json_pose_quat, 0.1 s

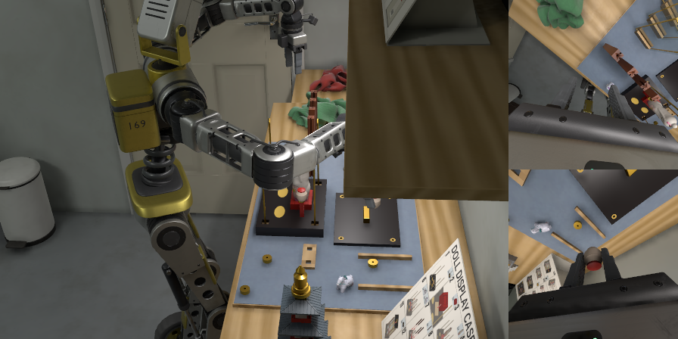R 464 -397 192, 21 -26 -94, 79 61 0, 29. L 470 223 304, 0 0 -100, 11 -99 1, 57. Base. Camera -165 -1656 1186, 21 82 -54, 96 -28 -6
{"right": {"position": [0.464, -0.397, 0.192], "rotation": [0.151, 0.434, 0.885, -0.072], "gripper": 0.029}, "left": {"position": [0.470, 0.223, 0.304], "rotation": [0.002, 0.999, 0.053, 0.002], "gripper": 0.057}, "base": [0.000, 0.000, 0.000]}

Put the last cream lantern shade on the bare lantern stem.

{"right": {"position": [0.455, -0.350, 0.209], "rotation": [0.148, 0.435, 0.885, -0.071], "gripper": 0.025}}
